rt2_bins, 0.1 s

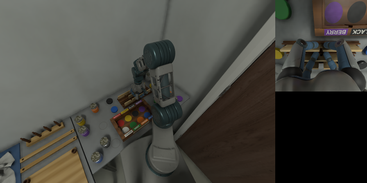R 528 -32 50, 0 0 -100, 46 89 0, 30, tips 0 -25 157, 24 0 157, 0 24 157, -24 0 157. Base. Camera 13 139 759, 61 -20 -77, -31 -95 0

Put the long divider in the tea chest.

0 128 128 127 128 128 128 221 128 129 128 127 128 128 128 127 128 129 128 128 128 128 128
